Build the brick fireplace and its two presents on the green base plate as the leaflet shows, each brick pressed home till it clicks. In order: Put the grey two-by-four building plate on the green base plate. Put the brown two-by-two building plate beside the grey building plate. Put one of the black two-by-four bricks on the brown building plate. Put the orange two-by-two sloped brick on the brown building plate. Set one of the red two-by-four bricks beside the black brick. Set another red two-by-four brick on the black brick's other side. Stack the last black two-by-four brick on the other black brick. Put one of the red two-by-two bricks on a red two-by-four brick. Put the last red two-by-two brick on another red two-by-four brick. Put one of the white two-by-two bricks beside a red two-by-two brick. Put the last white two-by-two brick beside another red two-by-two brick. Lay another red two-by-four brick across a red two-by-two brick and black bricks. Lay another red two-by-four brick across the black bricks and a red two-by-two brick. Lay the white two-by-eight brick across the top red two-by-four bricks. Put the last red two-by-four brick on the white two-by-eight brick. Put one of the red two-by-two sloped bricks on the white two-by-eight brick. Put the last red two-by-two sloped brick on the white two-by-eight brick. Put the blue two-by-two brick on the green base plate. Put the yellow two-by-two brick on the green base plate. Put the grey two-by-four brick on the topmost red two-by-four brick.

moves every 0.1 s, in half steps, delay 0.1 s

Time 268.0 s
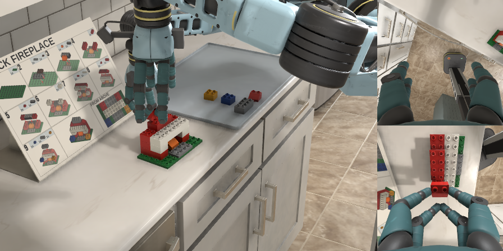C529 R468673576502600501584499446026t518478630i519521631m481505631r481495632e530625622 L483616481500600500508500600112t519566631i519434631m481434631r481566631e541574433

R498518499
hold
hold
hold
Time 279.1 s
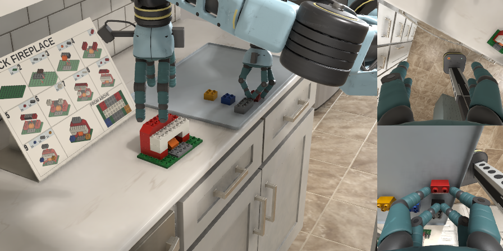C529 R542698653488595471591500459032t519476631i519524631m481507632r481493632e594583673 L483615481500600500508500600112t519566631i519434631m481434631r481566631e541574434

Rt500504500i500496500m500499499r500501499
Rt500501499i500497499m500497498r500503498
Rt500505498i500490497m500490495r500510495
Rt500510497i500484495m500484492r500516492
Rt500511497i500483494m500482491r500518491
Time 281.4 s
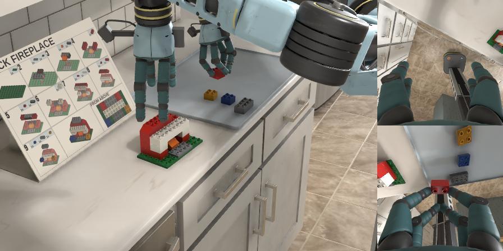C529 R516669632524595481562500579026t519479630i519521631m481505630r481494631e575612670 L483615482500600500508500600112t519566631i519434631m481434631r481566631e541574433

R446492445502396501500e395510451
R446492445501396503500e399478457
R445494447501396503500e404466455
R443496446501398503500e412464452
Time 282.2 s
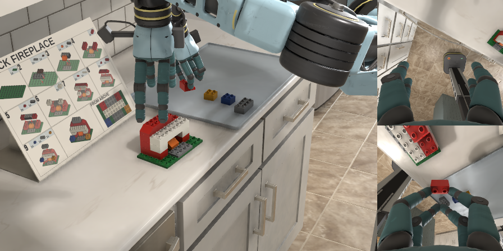C529 R496668614525595516448500585026t519479630i519521631m481505630r481494631e542611653 L483616481500600500508500600112t519566631i519434631m481434631r481566631e541574433

R450524454499440502500
R462532463499458502500
R479532478499476502500
R491528490498488504500
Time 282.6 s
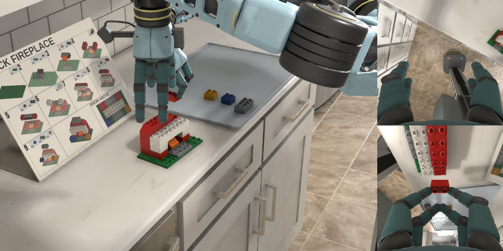C529 R486671606517595524419500558026t519479630i519521631m481505630r481494631e534611643 L483616481500600500508500600112t519566631i519434631m481434631r481566631e541574433

hold
R502508501
hold
hold
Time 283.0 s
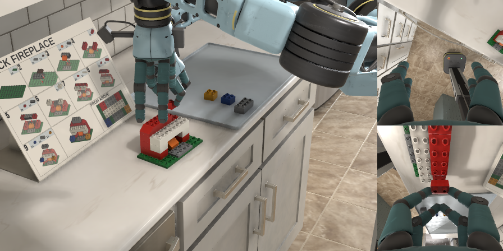C529 R485675604515596525416499554026t519479630i519521631m481505630r481494631e533612642 L483616481500600500508500600112t519566631i519434631m481434631r481566631e541574433

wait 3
R504498502
R505498502
hold
hold
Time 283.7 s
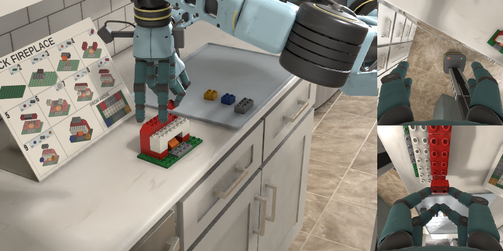C529 R485675604515596525416499554026t519479630i519521631m481505630r481494631e534612642 L483616481500600500508500600112t519566631i519434631m481434631r481566631e541574433

hold
R504504502500502500500t500513496i500479492m500479488r500521488
R506510501502504501500t500521491i500467483m500468478r500532478
R506522501t500525489i500463479m500465473r500536473
R506528501i500462478m500464472r500536472
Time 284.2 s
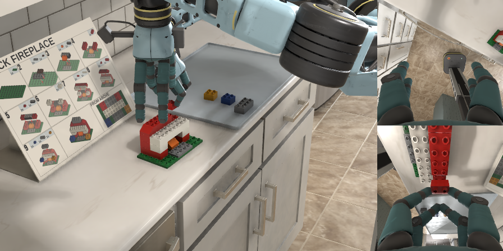C529 R485676604515596525416499555025t519479630i519521630m481505630r481495630e534613642 L483616481500600500508500600112t519566631i519434631m481434631r481566631e541574433

R504528502
R504522502
R502514501
hold
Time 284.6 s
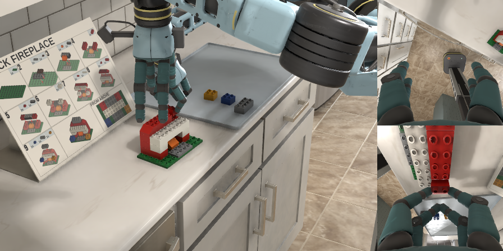C529 R486680604515596525417498556025t519480630i519521630m481504630r481495630e534614641 L483616481500600500508500600112t519566631i519434631m481434631r481566631e541574433

hold
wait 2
R501498498
R497500497
R497504497
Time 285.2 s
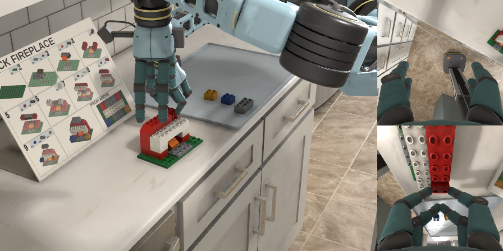C529 R486681604515596525417498555025t519480630i519521630m481504630r481495630e534615641 L483616481500600500508500600112t519566631i519434631m481434631r481566631e541574433

R499508497
hold
R502504501
R501502503
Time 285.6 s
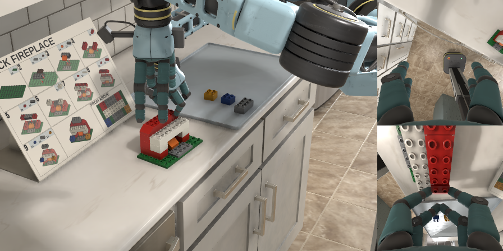C529 R485682604515596525417498556025t519480630i519521630m481504630r481495630e533615640 L483616481500600500508500600112t519566631i519434631m481434631r481566631e541574433

R500502504
R503500503
R508500501
R506500496
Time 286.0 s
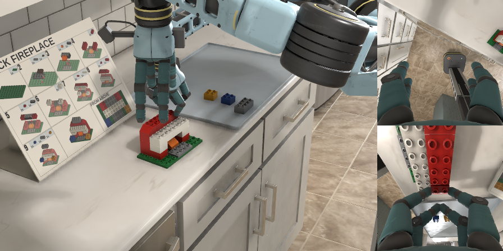C529 R485682604515596525417498555025t519479630i519520630m481504630r481495630e533615640 L483616481500600500508500600112t519566631i519434631m481434631r481566631e541574433

R502502495
R501502498
R499506502
R501516503
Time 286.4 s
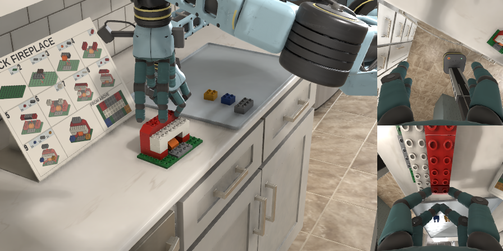C529 R485682603515596525417498556025t519480630i519521630m481504630r481495630e533615640 L483615481500600500508500600112t519566631i519434631m481434631r481566631e541574433

R501526503
hold
hold
R501510503
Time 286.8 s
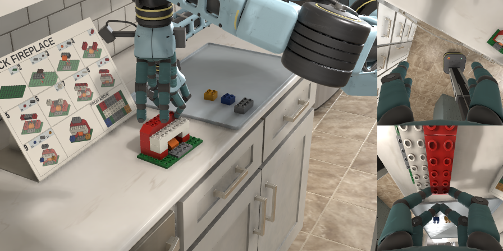C529 R485683603514596525417498556024t519480630i519520630m481504630r481495630e533616640 L483615481500600500508500600112t519566631i519434631m481434631r481566631e541574433

R501502503
R501500503
hold
hold
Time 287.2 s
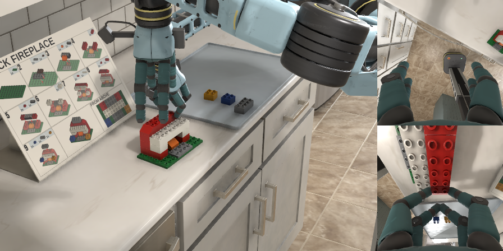C529 R485683603514596525417498555025t519480630i519520630m481504630r481495630e533616640 L483616481500600500508500600112t519566631i519434631m481434631r481566631e541574434

hold
Rt500490500i500502499
Rt500485500i500510500
Rt500483499
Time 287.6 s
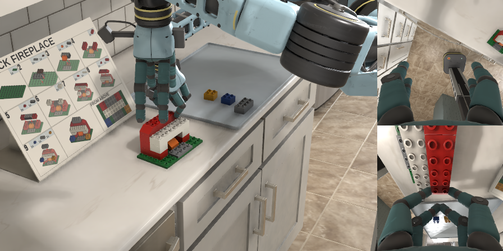C529 R485683603515596525417498555026t519479630i519521630m481504630r481495630e533616640 L483616481500600500508500600112t519566631i519434631m481434631r481566631e541574433

Rt500490499i500511500
Rt500502501i500505500
Rt500507502i500500501
Rt500507502
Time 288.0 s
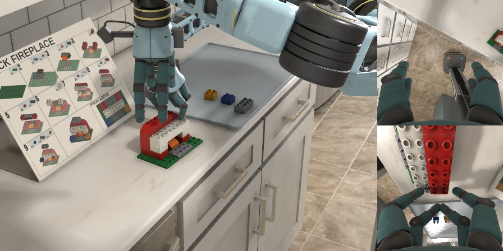C529 R485684604515596525417498555051t519464629i519531630m481504630r481495630e533616640 L483616481500600500508500600112t519566631i519434631m481434631r481566631e541574433

hold
Ri500498500
Ri500499500
hold
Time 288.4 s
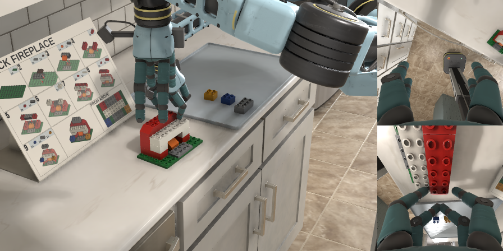C529 R485684604515596525417498555042t519471631i519529631m481504630r481495630e533616640 L483616481500600500508500600112t519566631i519434631m481434631r481566631e541574433

hold
R504488502
R505476504
R515464520
R532460541497500501500
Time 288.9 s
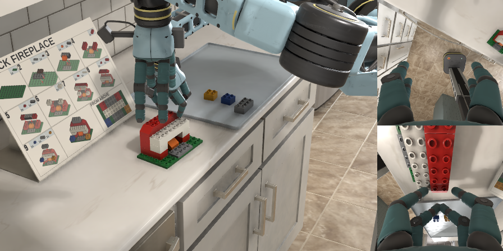C529 R485681604515596525417498555041t519471631i519529631m481504630r481495630e533615640 L483616481500600500508500600112t519566631i519434631m481434631r481566631e541574433

R556466571492500503500
R577476598487500505500
R591488615483500508500
R598496624480500511500
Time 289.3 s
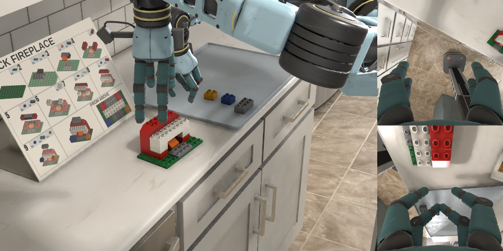C529 R494676616512597520417498555041t519471631i519529631m481504630r481495630e542612653 L483616481501600500508500600112t519566631i519434631m481434631r481566631e541574433

R602504626480500511500
R602510626480500511500
R598518620481500509500
R591528615483500508500
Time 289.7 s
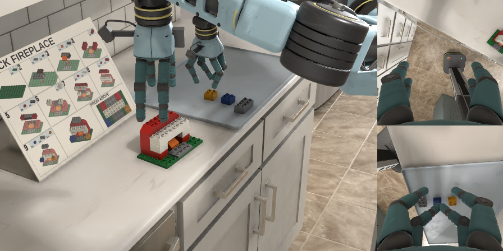C529 R511677637504600509416499555041t519471631i519529631m481504630r481495630e568605670 L483615481500600500508500600112t519566631i519434631m481434631r481566631e541574433

R581542599486500507500
R565552581491500505500
R546556555495500502500
R528556535497500501500
